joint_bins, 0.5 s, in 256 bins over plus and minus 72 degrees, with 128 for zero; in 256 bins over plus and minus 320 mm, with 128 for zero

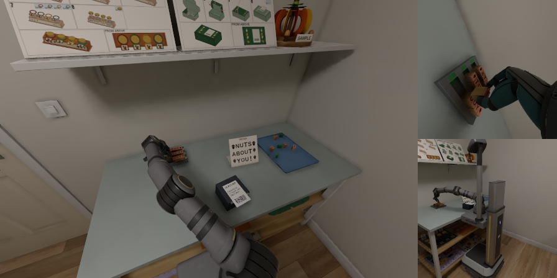R joints -37 66 -43 46 5 47 16, 681 123 84, -1 -42 -91, 100 -1 0, 11, tips 14 24 104, 13 56 105, 5 38 52. Torso joints 471. Base. Camera 21 129 676, 74 -28 -61, -36 -93 0

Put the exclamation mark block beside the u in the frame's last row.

129 129 129 126 128 129 127 0 128 128 128 128 128 128 128 128 128 128 128 128 128
